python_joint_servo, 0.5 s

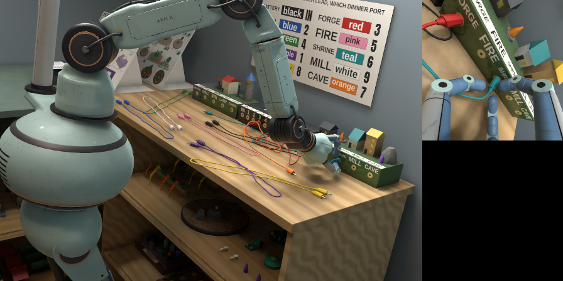R joints 33 56 98 -48 -46 80, 628 -266 32, 87 5 -49, 30 -84 44, 25, tips 0 -21 133, 17 10 133, -18 10 132. Torso joints 311. Base. Camera -437 -1158 539, 54 77 -34, 84 -54 11
arm.servo_j([0.572, 0.975, 1.716, -0.839, -0.803, 1.396])
arm.gripper.move(0.025)
arm.move_thumb(0.000, -0.021, 0.133)
arm.move_index(0.017, 0.010, 0.133)
arm.move_middle(-0.018, 0.010, 0.132)
torso.move(0.311)
base.move(0.000, 0.000, 0.000)

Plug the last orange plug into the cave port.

arm.servo_j([0.584, 0.961, 1.749, -0.839, -0.820, 1.380])
arm.gripper.move(0.027)
arm.move_thumb(0.000, -0.022, 0.133)
arm.move_index(0.018, 0.010, 0.133)
arm.move_middle(-0.019, 0.011, 0.132)
